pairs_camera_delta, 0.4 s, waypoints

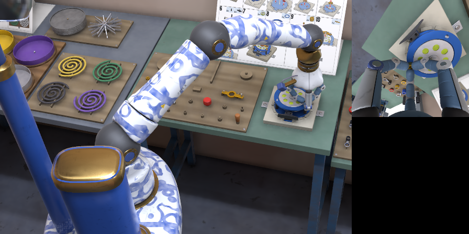R 391 -41 1758, 12 69 71, 5 -72 69, 8, tips 0 -12 132, 11 6 132, -10 5 132. Base. Camera 1317, -10 -69 -71

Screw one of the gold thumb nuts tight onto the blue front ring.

position x=-1 y=+0 z=+0 rotation rx=+6.4 ry=+38.2 rz=+39.5 grip=-8 thumb thumb_x=+0 thumb_y=+4 thumb_z=-2 index index_x=-6 index_y=-3 index_z=-4 middle middle_x=+6 middle_y=-3 middle_z=-5 | base forward=+0 left=+0 turn_left=+0.0
